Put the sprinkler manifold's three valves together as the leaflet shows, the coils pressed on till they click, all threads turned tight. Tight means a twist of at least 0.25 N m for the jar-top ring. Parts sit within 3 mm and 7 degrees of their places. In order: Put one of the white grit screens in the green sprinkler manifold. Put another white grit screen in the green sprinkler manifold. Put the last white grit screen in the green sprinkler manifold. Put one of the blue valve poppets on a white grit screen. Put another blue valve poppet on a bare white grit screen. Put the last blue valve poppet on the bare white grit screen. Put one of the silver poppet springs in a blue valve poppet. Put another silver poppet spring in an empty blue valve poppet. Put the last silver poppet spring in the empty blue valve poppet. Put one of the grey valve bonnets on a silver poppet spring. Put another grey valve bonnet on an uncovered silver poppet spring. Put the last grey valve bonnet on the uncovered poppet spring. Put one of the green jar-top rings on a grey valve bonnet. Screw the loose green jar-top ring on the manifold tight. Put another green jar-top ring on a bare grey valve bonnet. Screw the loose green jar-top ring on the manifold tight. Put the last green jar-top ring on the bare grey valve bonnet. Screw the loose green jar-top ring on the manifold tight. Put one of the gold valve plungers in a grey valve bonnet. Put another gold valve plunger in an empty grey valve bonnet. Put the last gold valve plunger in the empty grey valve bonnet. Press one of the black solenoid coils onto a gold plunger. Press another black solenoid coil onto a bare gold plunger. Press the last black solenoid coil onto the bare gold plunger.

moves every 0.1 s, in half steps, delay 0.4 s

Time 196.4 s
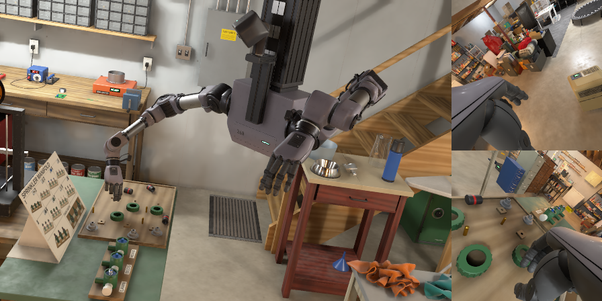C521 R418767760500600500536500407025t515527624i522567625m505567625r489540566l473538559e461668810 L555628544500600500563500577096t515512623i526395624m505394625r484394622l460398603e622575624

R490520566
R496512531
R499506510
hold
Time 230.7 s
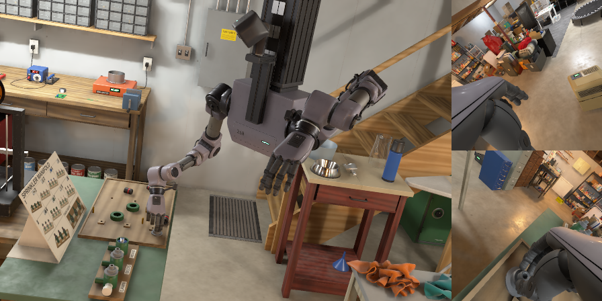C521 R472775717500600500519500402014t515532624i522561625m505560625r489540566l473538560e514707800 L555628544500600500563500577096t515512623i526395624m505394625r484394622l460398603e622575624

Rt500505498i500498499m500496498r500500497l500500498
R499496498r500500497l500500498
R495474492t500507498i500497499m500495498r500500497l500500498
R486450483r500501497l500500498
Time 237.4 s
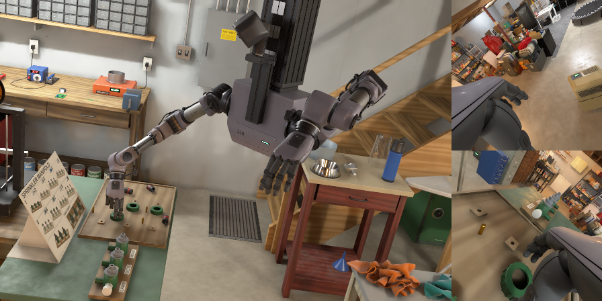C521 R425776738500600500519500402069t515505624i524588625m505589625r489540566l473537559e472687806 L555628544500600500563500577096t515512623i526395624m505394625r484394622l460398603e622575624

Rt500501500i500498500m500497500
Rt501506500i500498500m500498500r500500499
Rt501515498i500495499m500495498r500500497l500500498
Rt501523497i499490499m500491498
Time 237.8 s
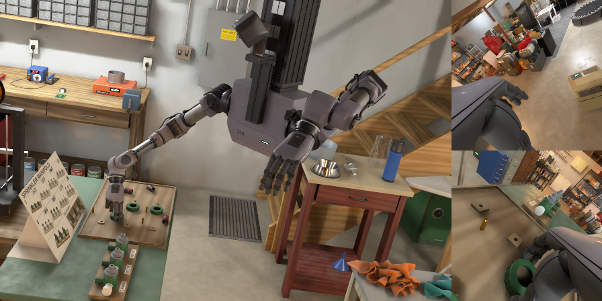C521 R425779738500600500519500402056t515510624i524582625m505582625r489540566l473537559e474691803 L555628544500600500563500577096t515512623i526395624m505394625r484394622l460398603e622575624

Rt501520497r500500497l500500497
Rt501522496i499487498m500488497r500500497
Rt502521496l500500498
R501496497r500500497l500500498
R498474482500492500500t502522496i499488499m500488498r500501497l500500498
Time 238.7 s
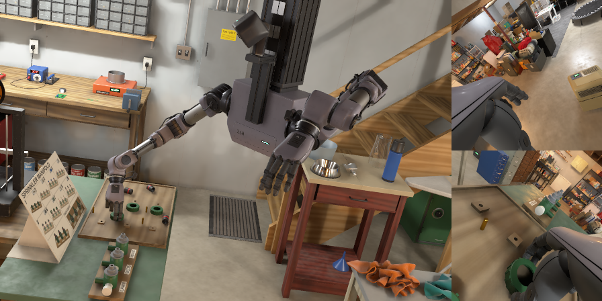C521 R425779738500600500519500402051t514514624i523579625m505579625r489540560l473537555e474691803 L555628544500600500563500577096t515512623i526395624m505394625r484394622l460398603e622575624

R483422385500444500500t503522496r500501499l500501499
R483422382499444498500
R485424388502448499500
R488434408502464499500r500501499l500501499
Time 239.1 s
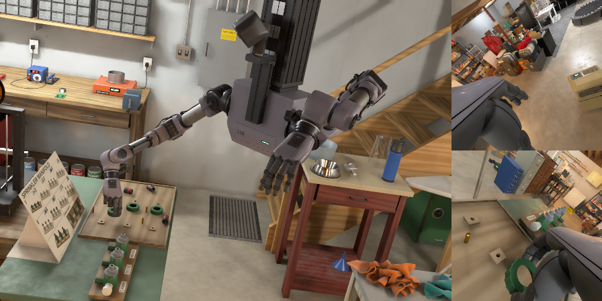C521 R423766725500600500541500409051t514514624i523579625m505579625r488541557l473538553e469693795 L555628544500600500563500577096t515512623i526395624m505394625r484394622l460398603e622575624

R492454436502484499500
R495476467
R499492487500498500500
hold
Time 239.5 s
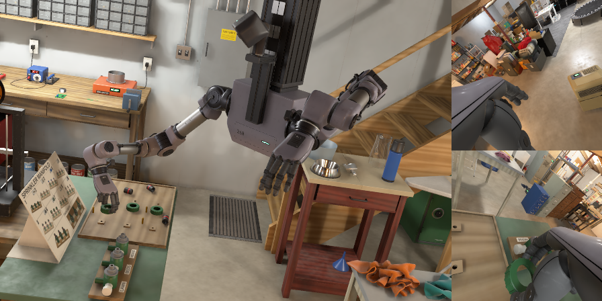C521 R419750702500600500572500431051t515514624i523580625m505579625r488542556l472539552e463701765 L555628544500600500563500577096t515512623i526395624m505394625r484394622l460398603e622575624

hold
B501501500
B504506500
B509514500
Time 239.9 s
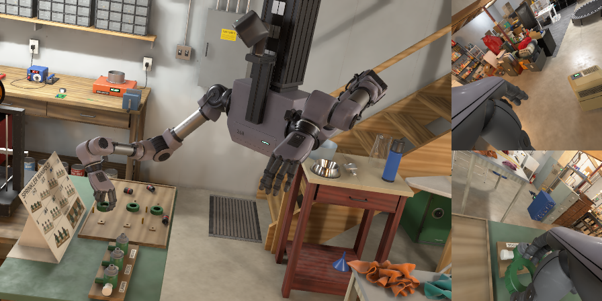C521 R418744693500600500577500437051t515514624i523580625m505579625r488543556l472540551e461701753 L555628544500600500563500577096t515512623i526395624m505394625r484394622l460398603e622575624

B515524500
B521534500
B527543500
B531549500
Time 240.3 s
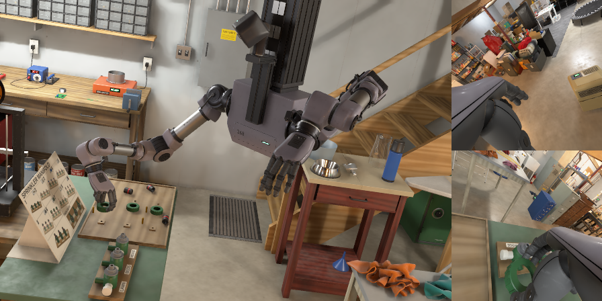C521 R418744692500600500578500437051t515514624i523580625m505579625r488543556l472540551e461701752 L555628542500600500563500577096t515512623i526395624m505394625r484394622l460398603e623575623

B534554500
B536557501
B536558501
B536557500
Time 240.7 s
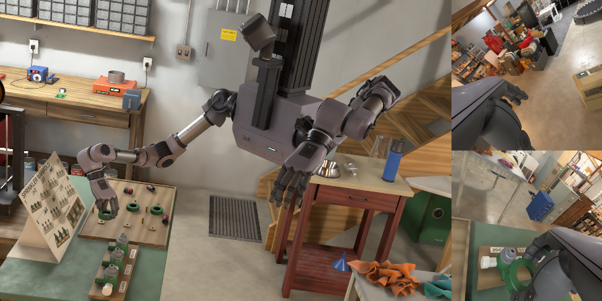C521 R424744675500600500578500437051t515514624i523580625m505579625r488543556l472540551e466701738 L561628525500600500563500577096t515512623i526395624m505394625r484394622l460398603e627575608

Rt501522496 B534554500
B532550500
B528543500
B523536500
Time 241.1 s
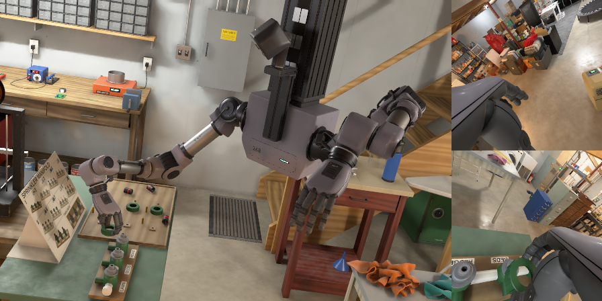C521 R433744648500600500578500437051t515514624i523580625m505579625r488543556l472540551e475701712 L570628499500600500563500578096t515512623i526395624m505394625r484394622l460398603e636575583

B517527501
B510517501
hold
hold
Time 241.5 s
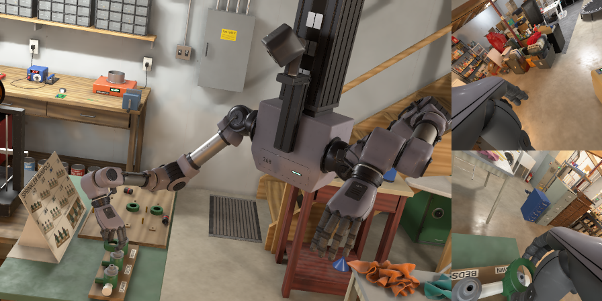C521 R440744626500600500578500437050t515514624i523580625m505579625r488543556l472540551e483701688 L578627477500600500563500577096t515512623i526395624m505394625r484394622l460398603e644575559

hold
hold
hold
hold
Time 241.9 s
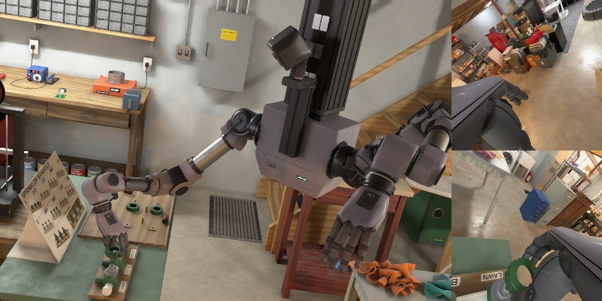C521 R443744618500600500578500437050t514514624i523580625m505579625r488543556l472540551e486701679 L580627470500600500563500578096t515512623i526395624m505394625r484394622l460398603e647575550

R499522498
R498542497
R498550497
R496542498
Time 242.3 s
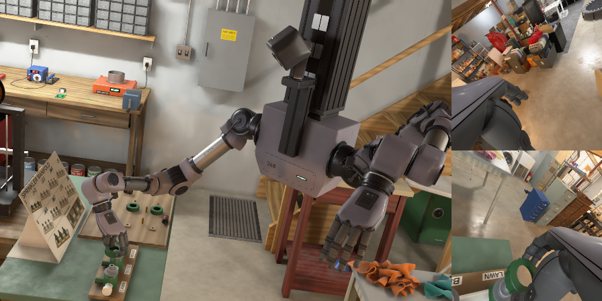C521 R443744619500600500578500437050t514514624i523580625m505579625r488543556l472540551e486701679 L580628470500600500563500578096t515512623i526395624m505394625r484394622l460398603e647575551

R499524498
hold
R500500500
hold
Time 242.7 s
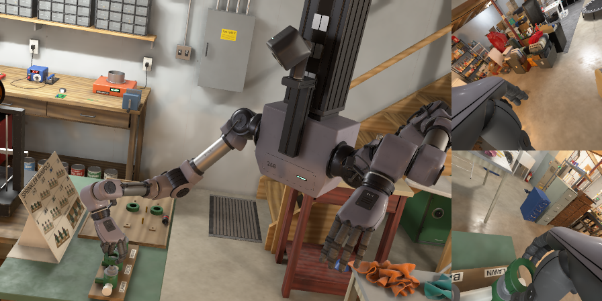C521 R442752619500600500578500437050t514514624i523580625m505579625r488543556l472540551e487702677 L580628470500600500563500578096t515512623i526395624m505394625r484394622l460398603e647575550

R500502500
R500506500
R501512502
R501522502
R501532502
R500536500
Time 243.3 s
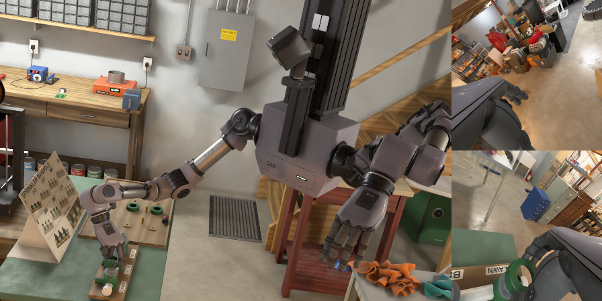C521 R442754619500600500578500437050t514514624i523580625m505579625r488543556l472540551e487702675 L580628470500600500563500578096t515512623i526395624m505394625r484394622l460398603e647575550

R500532500
R500524500
R499514498
R499506498
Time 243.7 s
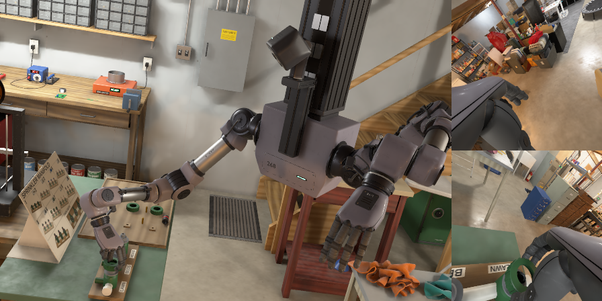C521 R442759619500600500578500437050t514514624i523580625m505579625r488543556l472540551e488703674 L580628470500600500563500578096t515512623i526395624m505394625r484394622l460398603e647575550

hold
hold
R500502500500544500500t504526495i499487498m500487497
R500502500500588500500i499486498
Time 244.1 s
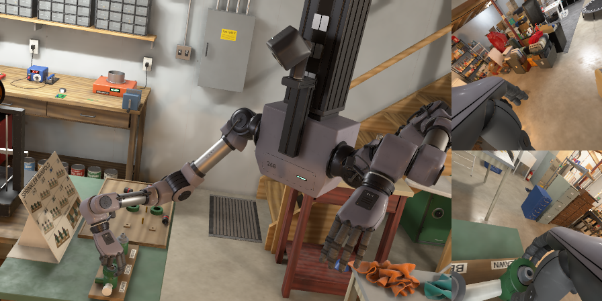C521 R442764619500600500578500437050t514514624i523579625m505579625r488543556l472540551e489703672 L580628470500600500563500578096t515512623i526395624m505394625r484394622l460398603e647575550

R501502502500608500500t502527495
R501502502500612500500
R501502502498612501500
R503502501498610501500
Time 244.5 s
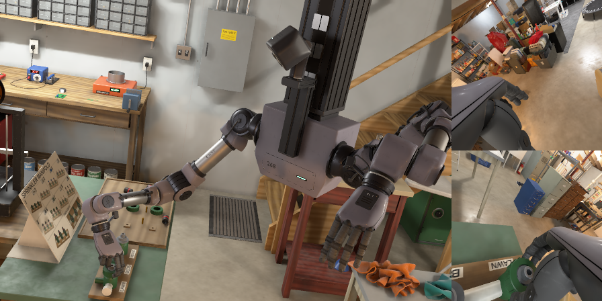C521 R442764619500600500564500423050t515514624i523579625m505579625r488543556l472540551e490704675 L580628470500600500563500578096t515512623i526395624m505394625r484394622l460398603e647575550

R502502499498610501500
R502502499501610502500
R502502499501610502500
R500502500501612502500
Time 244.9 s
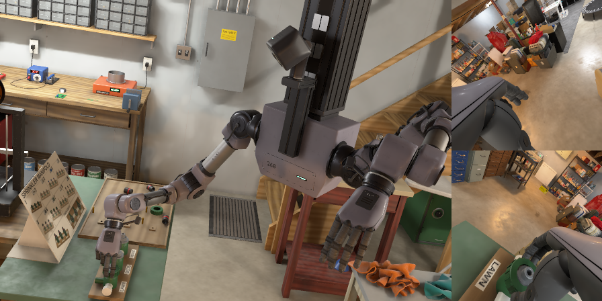C521 R442764618501600500492500400050t515514624i523579625m505579625r488543556l472540551e501710694 L580628470500600500563500578096t515512623i526395624m505394625r484394622l460398603e647575550

R500502500501610502500
R499502498503610501500
R499502498503610501500
R499502498503612501500
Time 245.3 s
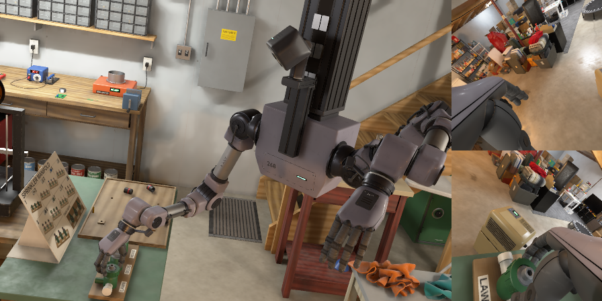C521 R442764618501600500424500435050t514514624i523579625m505579625r488543556l472540551e518718691 L580628470500600500563500578096t515512623i526395624m505394625r484394622l460398603e647575550

R500502500503610501500
R499502498503612501500
R499502498502612499500
R500502500502612499500
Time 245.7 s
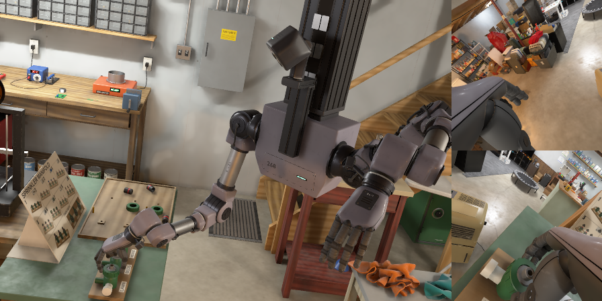C521 R442764618501600499400501507050t514514624i523579625m505579625r488543556l472540551e528720674 L580628470500600500563500578096t515512623i526395624m505394625r484394622l460398603e647575550

R500502500502612499500t505527495
R500502500502610499500t504520497i499490499m500490498
R498502501502612499500t501507500i500496500m500497500
R498502501501604497500t499500500i500501500m500501500
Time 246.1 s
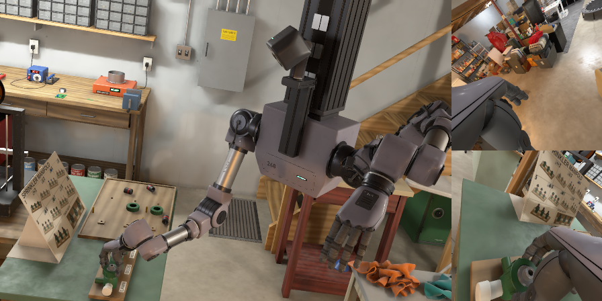C521 R442764618500600499434501575050t514514624i523579625m505579625r488543556l472540551e522716656 L580628470500600500563500578096t515512623i526395624m505394625r484394622l460398603e647575550

R500502500501568497500t500499500
R500502500501528497500
R503502501500506500500t501499500i500501500m500500499
Rt500498500i500503500m500502500
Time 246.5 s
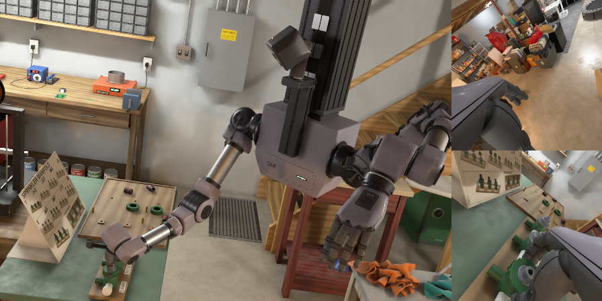C521 R442764618499600500506500600052t513513624i523580626m505580625r488543556l472540551e507705642 L580628470500600500563500578096t515512623i526395624m505394625r484394622l460398603e647575550

Rt501493500i501507500m500506500r500499503l500499502
Rt501492500m500507501r500499505l500498505
Rt501496500m500505500r500499505l501498506
R500500500500496500500i500501500r500499506l500499505
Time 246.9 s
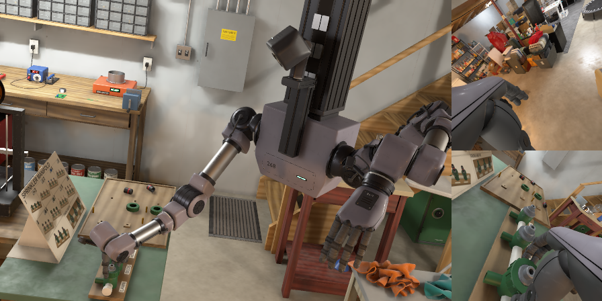C521 R442765619500600500526500597055t513511624i524581626m505581625r488543556l472540551e500699638 L580628470500600500563500578096t515512623i526395624m505394625r484394622l460398603e647575550

R499500498500462500500t501501500r500499505l500500504
R499500498500420500500r500499504l500500502
R504502500500394500500
R503502501500388500500t500501500r500499501
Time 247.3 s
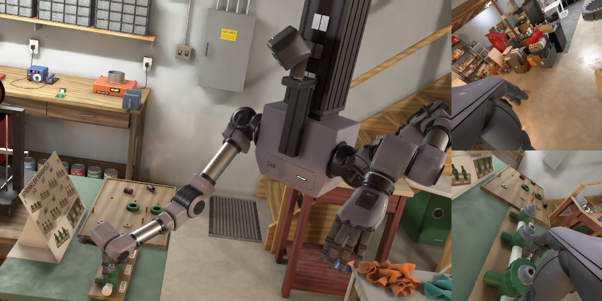C521 R442765619500600500526500597069t514504624i524588626m505588625r488542561l473538556e501699638 L580628470500600500563500578096t515512623i526395624m505394625r484394622l460398603e647575550

R502500499500388500500m500499500
R500500500499386503500
R501500502499390503500
R502500503499388503500
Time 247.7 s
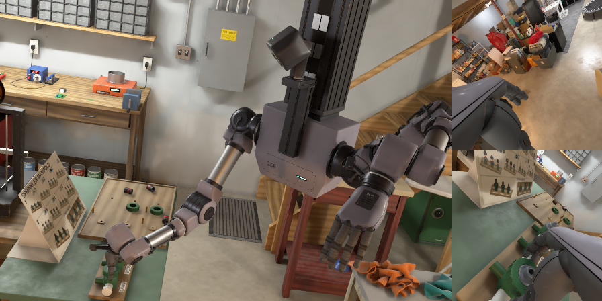C521 R442764618500600500471501596068t515505624i524588626m505588625r489540565l473538559e510707644 L580628470500600500563500578096t515512623i526395624m505394625r484394622l460398603e647575550

R500498500498388501500
R501498502498386501500
R501498502498388501500
R501498502498390501500
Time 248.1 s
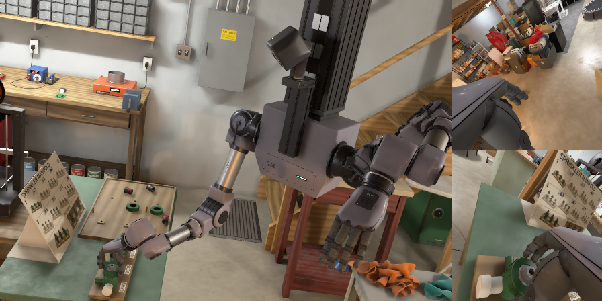C521 R442765618501600500412501548067t515506624i524588626m505588625r489540566l473538559e524717659 L580628470500600500563500578096t515512623i526395624m505394625r484394622l460398603e647575550

R500498500498390501500
R500498500497390499500
R498498501497388499500
R498498504497388499500
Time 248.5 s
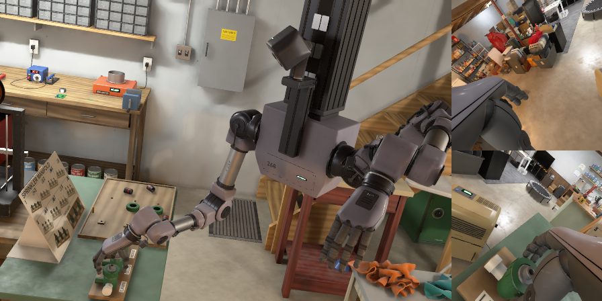C521 R442765618501600501405501470067t515506624i524588626m505588625r489540566l473538559e527720677 L580628470500600500563500578096t515512623i526395624m505394625r484394622l460398603e647575550

R498496501496390498500
R498498501498390497500
R497496499499390498500
R500496500499388498500
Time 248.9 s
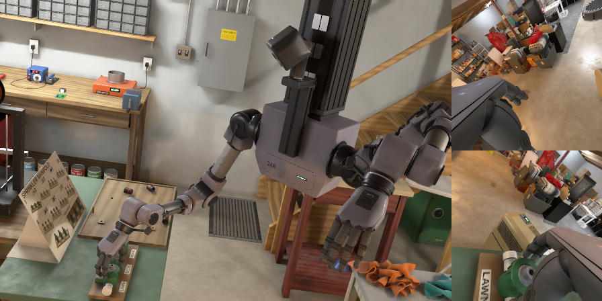C521 R442765618499600502454501411067t515506624i524588626m505588625r489540566l473538559e515716693 L580628470500600500563500578096t515512623i526395624m505394625r484394622l460398603e647575550

R498496501499386498500
R497498499499388498500
R499498498501388497500
R501498497501388497500
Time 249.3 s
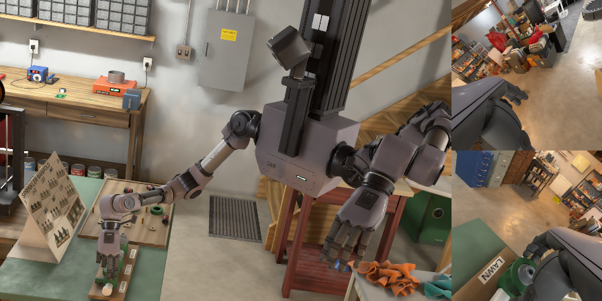C521 R442765619499600501529501404067t515506624i524588626m505588625r489540566l473538559e498709691 L580628470500600500563500578096t515512623i526395624m505394625r484394622l460398603e647575550

R501498497502388499500
R501496497503388501500t500501500i500499500m500499500
R502496499503390501500t500505500i500496500m500495500
R500496500504394500500t500508500i499492500m500492500
